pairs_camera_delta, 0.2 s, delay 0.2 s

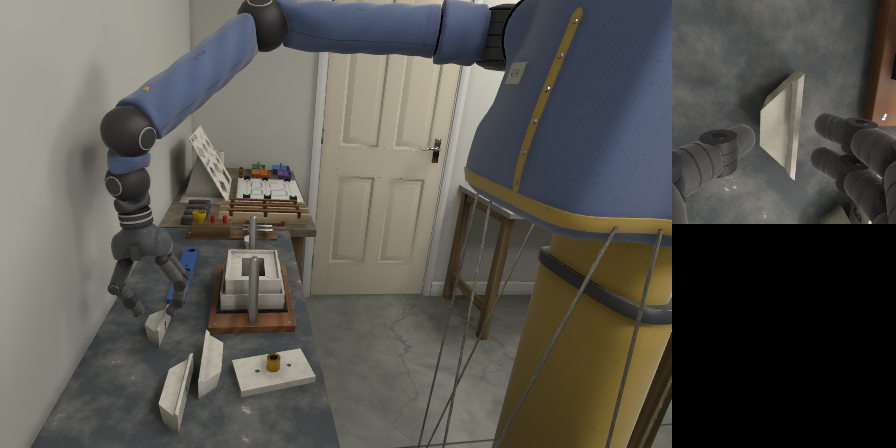R -375 167 891, 5 94 34, 99 -9 11, 46, tips 0 -35 176, 15 34 178, -15 34 178. Camera 551, 9 -94 -33

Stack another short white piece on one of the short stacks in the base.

position x=-3 y=+31 z=+11 rotation rx=+0.0 ry=+0.0 rz=+0.1 grip=+1 index index_x=+0 index_y=+0 index_z=+0 middle middle_x=+0 middle_y=+0 middle_z=+0
